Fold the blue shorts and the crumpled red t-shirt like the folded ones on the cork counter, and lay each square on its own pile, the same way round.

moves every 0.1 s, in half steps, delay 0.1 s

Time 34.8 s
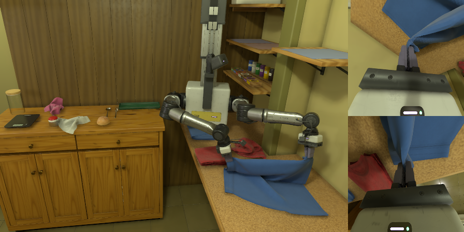C522 R583686554534594502486507401004e499629596 L673660524503597474447523581003e606626583

R482500497 L484498501 B497512496
R484498498 L486498502 B497511496
R486500499 L488500503500498500500 B497510497
R488500496500498500500 L490500500 B497508497
R490500497 L492500501 B498507498
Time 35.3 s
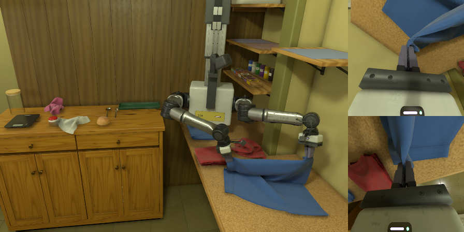C522 R583686554534594501486507401004e501629599 L674660524503597474447523581003e607626584

R491500499 L494500501 B499505498
L496498499 B499503499
hold
hold
hold
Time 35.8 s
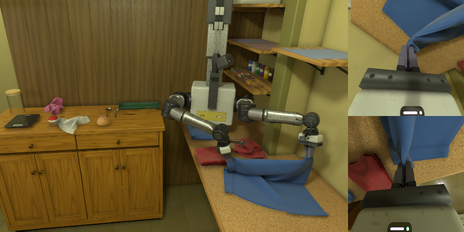C522 R583686554534594502486507401004e501630600 L673660524503597474447523582003e607626585

hold
hold
L500500500
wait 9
R499504494499500504500 L500508490497494500500
R498508489500500507500 L502518480496488502500
R499512487500500510500 L503526472496488502500
